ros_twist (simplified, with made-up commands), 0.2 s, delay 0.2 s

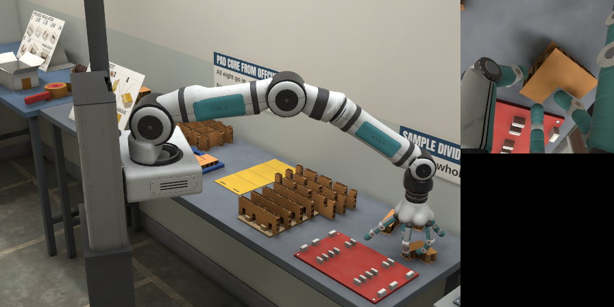R 727 -242 36, 0 0 -100, -15 -99 0, 45, tips 0 -31 147, 107 -35 134, 18 24 147, -18 25 147, -112 -37 130. Base. Camera -148 -1513 976, 24 88 -41, 96 -27 0

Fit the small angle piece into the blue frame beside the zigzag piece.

twist: {linear: {x: -0.002, y: -0.001, z: -0.004}, angular: {x: 0.00, y: 0.00, z: 0.00}}
gripper: {position: 0.032}
thumb: {thumb_x: 0.000, thumb_y: 0.014, thumb_z: 0.000}
index: {index_x: 0.000, index_y: 0.000, index_z: 0.000}
middle: {middle_x: -0.007, middle_y: -0.009, middle_z: 0.000}
ring: {ring_x: 0.007, ring_y: -0.009, ring_z: 0.000}
little: {little_x: 0.000, little_y: 0.000, little_z: 0.000}
cmd_vel: {linear: {x: 0.000, y: 0.000}, angular: {z: 0.00}}
